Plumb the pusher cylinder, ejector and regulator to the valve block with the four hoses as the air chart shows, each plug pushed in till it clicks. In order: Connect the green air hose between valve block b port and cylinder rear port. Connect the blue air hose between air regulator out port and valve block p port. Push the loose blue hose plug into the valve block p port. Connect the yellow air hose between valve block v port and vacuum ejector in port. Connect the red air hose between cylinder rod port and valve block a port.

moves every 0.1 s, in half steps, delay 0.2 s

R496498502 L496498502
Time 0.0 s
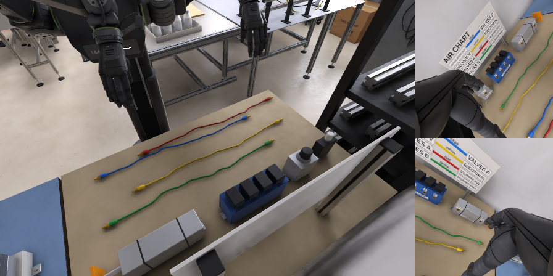C551 R441583358500600500520500402081t513490603i518589604m503590605r489590602l476588586e362518383 L525581408500600500480500598081t513510603i518411604m503411605r489410602l476412586e511547504

hold
Li501500500r500509501l500502501
Lm501500500r500536496l502520506
Li502500500m502500500r502554473l505545497
L499498502r502543457l506551473
Lr502519462l503531461
Ll501510471
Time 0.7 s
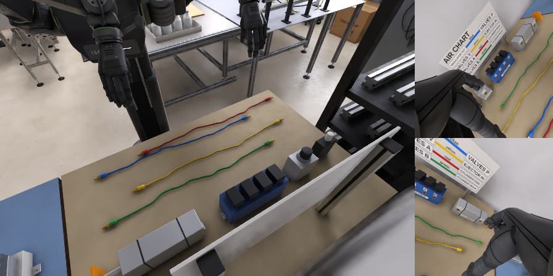C551 R441583358500600500520500402081t513490603i518589604m503590605r489590602l476588586e362518383 L525581408500600500480500598081t513510603i519411604m504411605r489435601l478425591e511547504

Ll501500489
Lr500500496l501500495
hold
Ri501500500r500491501l500498501 Lr500500498
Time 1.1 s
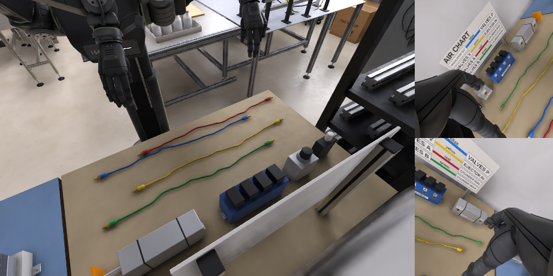C551 R441583358500600500520500402081t513490603i518589604m503590605r489590602l476588586e362518383 L525581408500600500480500598081t513511603i520411604m505411605r492467558l482468554e511547504

Rm501500500r500464495l502480506
Ri502500500m502500500r502447473l505455497
Rr502457456l506449473
Rl503469461
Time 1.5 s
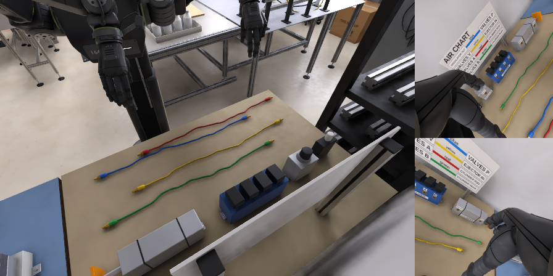C551 R441583358500600500520500402081t513490603i518589604m504590605r489576603l477582589e362518383 L525581408500600500480500598081t513511603i520411604m505411605r492467556l482467550e511547504

Rl502490471
Rl500500487
Rr500501496l501500495
E489500
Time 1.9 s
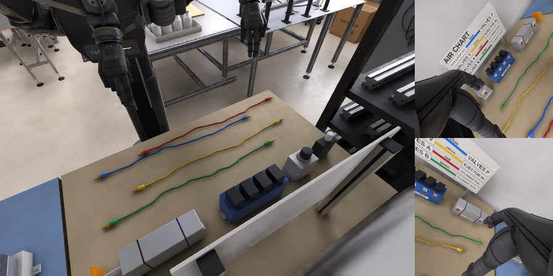C551 R441583358500600500520500402081t513489603i520589604m505590605r491533560l482533555e362518383 L525581408500600500480500598081t513511603i520411604m505411605r492467556l482467550e511547504

E464500
E433500
Rr500500499 E412500
E410500
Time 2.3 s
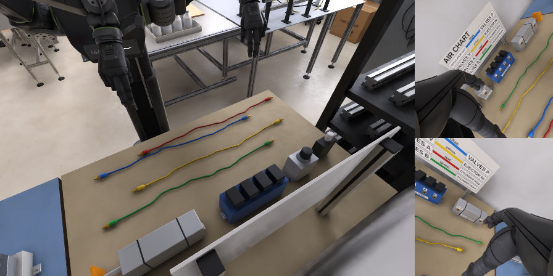C551 R441583358500600500520500402081t513489603i520589604m505590605r491534556l482533550e362518383 L525581408500600500480500598081t513511603i520411604m505411605r492467556l482467550e511547504

E430500
hold
hold
hold
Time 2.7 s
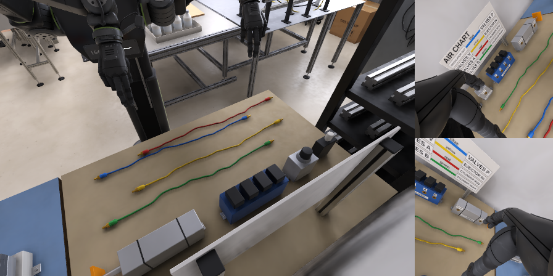C551 R441583358500600500520500402081t513489603i520589604m505590605r491534556l482533550e362518383 L525581408500600500480500598081t513511603i520411604m505411605r492467556l482467550e511547504

hold
hold
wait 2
L498502500
L498518491502498500500e513514488
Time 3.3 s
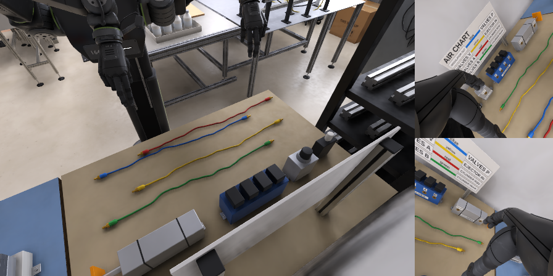C551 R441583358500600500520500402081t513489603i520589604m505590605r491534556l482533550e362518383 L525581408500600500480500598081t513511603i520411604m505411605r492467556l482467550e511547504

L499548473504494503500e529532469
L496586448507492506500e549556443
L486618420509492504500e563574413
R500500500 L467636393511492498500e568580379
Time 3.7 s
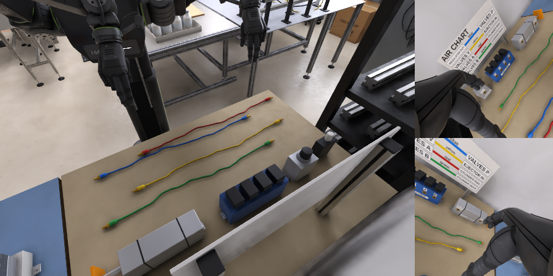C551 R440583358500600500520500402081t513489603i520589604m505590605r491534556l482533550e362518383 L525586405499600502478498598081t513511603i520411604m505411605r492467556l482467550e513549502

L443636372509496487500e563578352
L420624361504500478500e550568337
Re502498500 L406602364497506473500e532554333
L403576378490508471500e517538346
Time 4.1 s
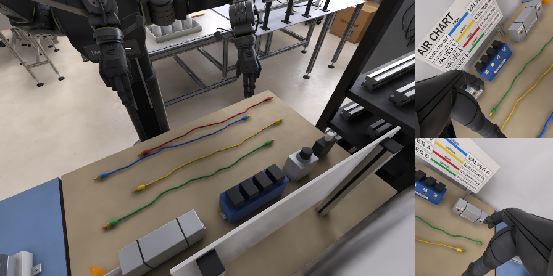C551 R441584358500600500520500402081t513489603i520589604m505590605r491534556l482533550e362518383 L520608388500600508474492596081t513511603i520411604m505411605r492467556l482467550e524562485

L414550401485510472500e504518370
L435528431486508477500e499506408
L461512461491506486500
R497498504 L481504484
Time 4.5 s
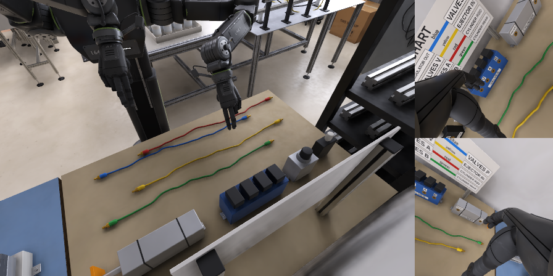C551 R441584357500600500520500402081t513489603i520589604m505590605r491534556l482533550e362517383 L506621368515599504478499597081t513511603i520411604m505411605r492467556l482467550e528569459

hold
hold
hold
hold
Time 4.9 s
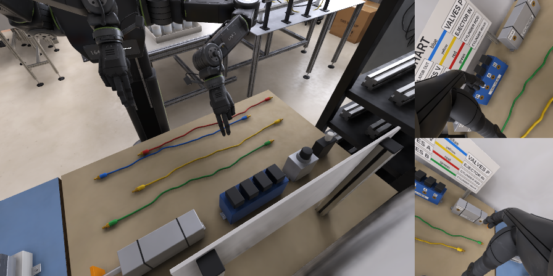C551 R441583358500600500520500402081t513489603i520589604m505590605r491534556l482533550e362517383 L503622364519598501480503598081t513511603i520411604m505411605r492467556l482467550e527569452

hold
L495496503
hold
L495496503
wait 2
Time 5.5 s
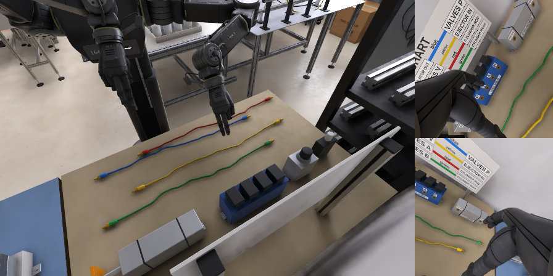C551 R441583358500600500520500402081t513489603i520589604m505590605r491534556l482533550e362517383 L503622364519598501480503598081t513511603i520411604m505411605r492467556l482467550e527569452

B501500502
B508502511
B519506527
B530511543
B538514555
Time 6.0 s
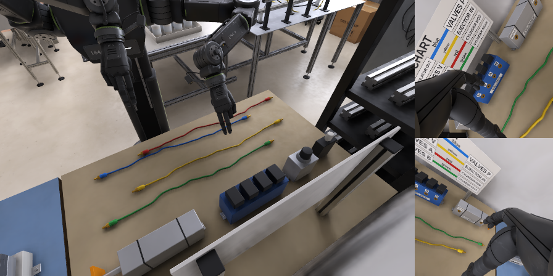C551 R444583357500600500522500402081t513489603i520589604m505590605r491534556l482533550e364517381 L506621365520598501477504597081t513511603i520411604m505411605r492467556l482467550e528569453

B543516562
B543516564
B540515559
B533512548
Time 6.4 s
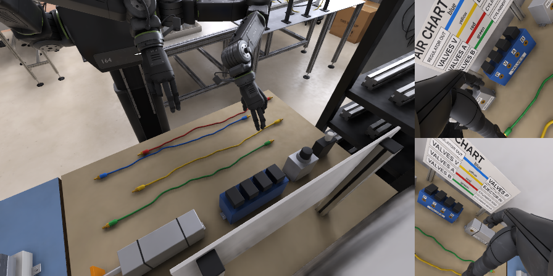C551 R473584351500600500538500408081t513489603i520589604m505590605r491534556l482533550e387518364 L532622369519598505461503592081t513511603i520411604m505411605r492467556l482467550e538569459

B523508533
B510503516
hold
hold
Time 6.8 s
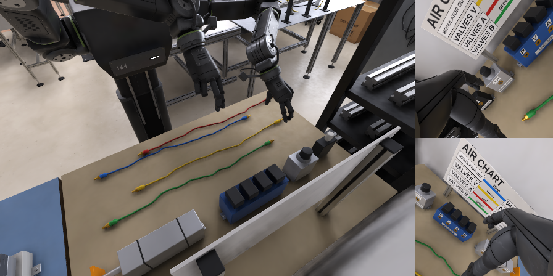C551 R495584351500600500550500413081t513489603i520589604m505590605r491534556l482533550e410517351 L551622377518598507450503586081t513511603i520411604m505411605r492467556l482467550e545569468

hold
hold
hold
hold
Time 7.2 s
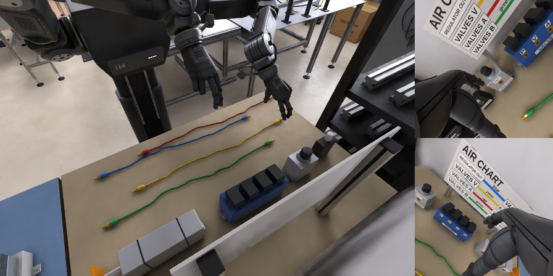C551 R493583352500600500550500413081t513489603i520589604m505590605r491534556l482533550e411517350 L550621378518598507450504586081t513511603i520411604m505411605r492467556l482467550e545569468

hold
hold
R473508487t500504501i500493501m500496500 L495500501t500496501i500507501m500504500
R453520470t500510501i500487501m500490500 L498506499t500490501i500513501m500510500
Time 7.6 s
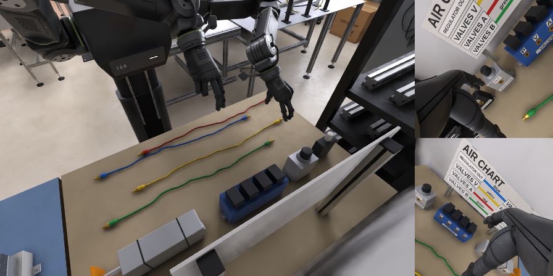C551 R494583351500600500550500413081t513489603i520589604m505590605r491534556l482533550e411517350 L551622377518598507450503586081t513511603i520411604m505411605r492467556l482467550e546569468

R422534448499500502500t500511501i500486501m500488500 L498512496t500489501i500514501m500512500
R398544433498500503500t500513500i500489500m500488500e418506457 L495514497t500487500i500511500m500512500
R383550427t500512500i500489500m500488500e406510455 L492516498t500488500i500511500m500512500
R378554424498500503500t500512500i500489500m500488500e401516456 L494518499t500488500i500511500m500512500
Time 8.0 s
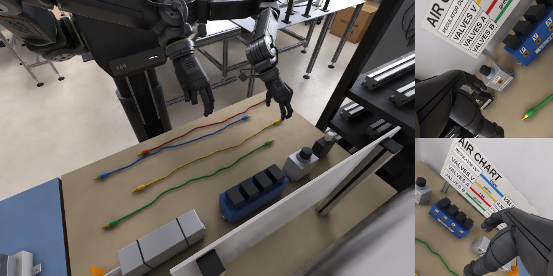C551 R486587346500600500550500413065t513500605i520575606m505579605r491534556l482533550e406518347 L551623377518598507449503586064t513500605i520425606m505421605r492467556l482467550e546570468

R378556424497500505500t500513500i500489500m500488500e400524458 L494520499t500487500i500511500m500512500
R378560424496502507500t500511500i500495500m500489500e399532462 L497522498t500489500i500505500m500511500
R378562424496502507500t500505500i500495500m500495500e392554458 L497522498t500495500i500505500m500505500
R379566425494502506500t500503500m500496500e384580453 L497522498500502500500t500497500m500504500
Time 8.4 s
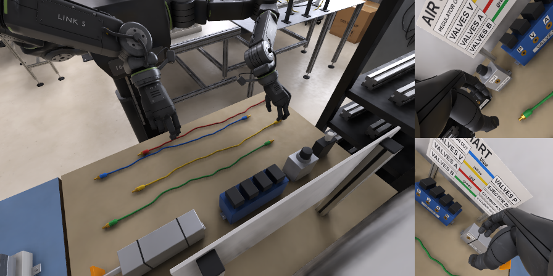C551 R466596333498600498550499413035t513515605i520561606m505564605r491534556l482533550e389520339 L550627376518598507450503586035t513485605i520438606m505436605r492467556l482467550e546570467

R379570425494500506500t500504499i500496499m500497499e381594458 L495524497t500496499i500504499m500503499
R381572426493500508500t501517495i499491497m500491497r500500498l500500498e382606468 L494524499t501484495i499509497m500509497r500499498l500500498
R384578428493502508500t500503500i500498500m500498500r500501500l500500499e384612481 L494526499t500498500i500502500m500501500r500499500l500500499
R388582430492502509500t500496501i500503501m500502501r500500501l500500501e388616493 L496528500t500503501i500497501m500498501
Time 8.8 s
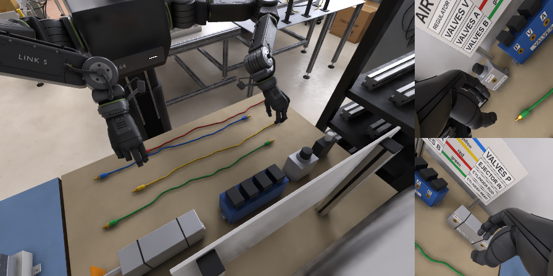C551 R446607320495600495550499413024t513521604i520557605m505558605r491534556l482533550e370531332 L550631376518598507450503587024t513479604i520443605m505442605r492467555l482467550e546572466

R391590432492502509500r500500501l500500501e398614505 L497532498r500500501l500500501
R397598435491502511500e411606513 L497534498498502499500
R409608442492502509500e435598516 L498538499
R422612452491502508500e455582513 L497540501t500501500
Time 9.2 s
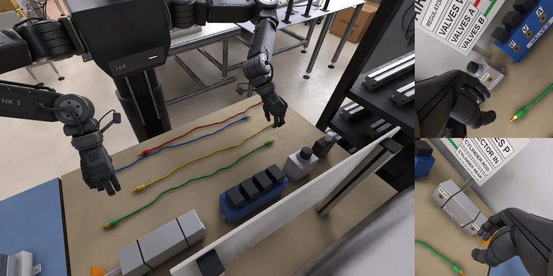C551 R428622308490599492549498413024t513521604i520558605m505558605r492534556l482533550e350550330 L549636375518598507450503587023t513478604i520442605m505442605r492466555l482467550e546573465

R445602468 L497536501
R466582483 L499530502
R485552494 L499518502
R496526500
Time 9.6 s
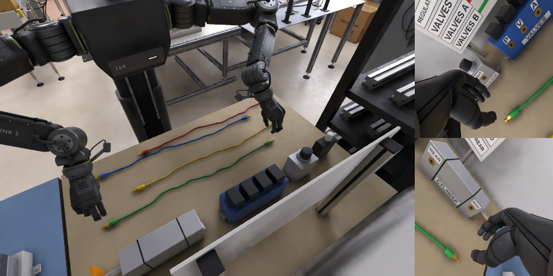C551 R415639300485598488549497413025t513520604i520558605m505558605r492534556l482533550e341564332 L549642375518598506451504587025t513479604i520442605m505442605r492466555l482467550e546575463

L499502502
hold
hold
hold
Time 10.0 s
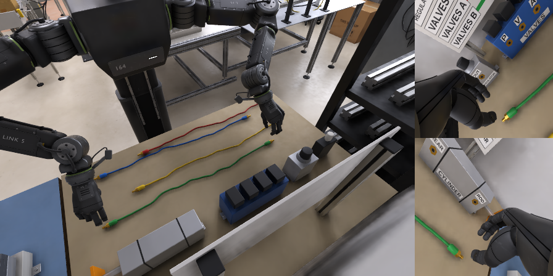C551 R414644299485598487549496413025t513520604i520558605m505558605r492534556l482533550e341567332 L549644375518598506451504587025t513479604i520442605m505442605r492466555l482467550e546576462

hold
hold
R499496502 L501498503
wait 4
R501516503 L499516502
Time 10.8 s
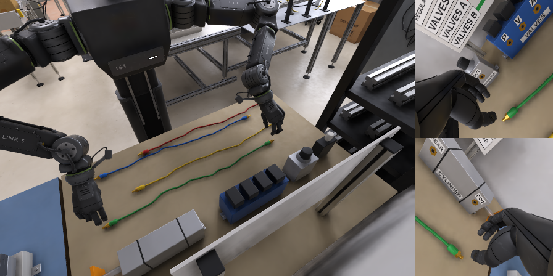C551 R414644299486598487549496413025t513520604i520558605m505558605r492534556l482533550e341567332 L549644375518598506451504587025t513479604i520442605m505442605r492466555l482467550e546576463

R501536503500498500500 L499536502
R500560504 L500560500
R501576503502498501500 L502576501
R500582504 L502580501
R500576504 L499576502
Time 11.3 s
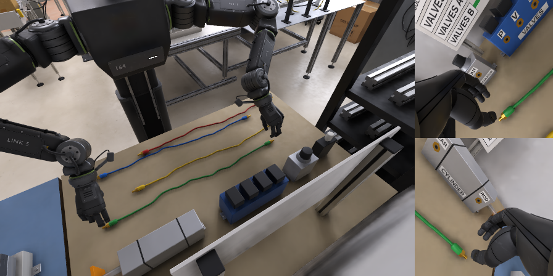C551 R415649299485598487549496413025t513520604i520558605m505558605r492534556l482533550e343570331 L549649375518598506451504587025t513479604i520442605m505442605r492466555l482467550e546578461

R500560504 L499560502
R498544503 L499544502e498516480
R499524502 L498526503
R499510502
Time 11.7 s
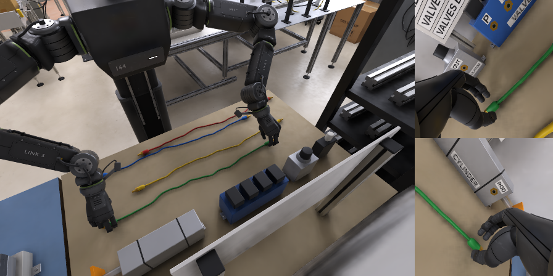C551 R415662299485598488550497413026t513520604i520558605m505558605r492534556l482533550e347576330 L550662375518598506451504587025t513479604i520442605m505442605r492466555l482467550e545583458

hold
Ri501500500
L500504500i501501500
Lt501501501
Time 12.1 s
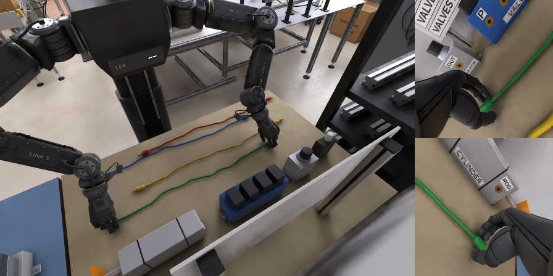C551 R415664300485598488550497413025t513521604i519558605m505558605r492534556l482533550e348577329 L550665375519598506451504587024t512479604i519441605m505442605r492466555l482467550e545584456

Rt500504500i500495500m500495500 Lt501496501i501505500m500505500
R499502502 L502502501i500505500
Rm500495500 L503502502t501494500i500506500m500505500
R499502502t500504500i500494500m500495500 Lt501493499i500506500m500505500
Ri500494500m500495500 Lt501492499i500506500m500505500
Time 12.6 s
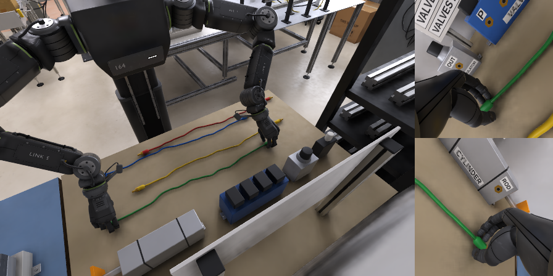C551 R415664299486598488550496413019t513524604i520557606m505554605r492534556l482533550e348577329 L549664375518598506451504587020t512478605i520446605m505446605r492466555l482467550e545584456

Rt500503500i500493499m500495500 L502502504t501494500i500506500m500505500
Rt500499500i500492499m500500499 Lt501496499i499502499m500502499
Ri500493499m500500499 Lt502487495i498506497m500505497r500500498l500500498
Rt500502500i500499500m500498500 Lt502479491i498510495m499509495l501500498
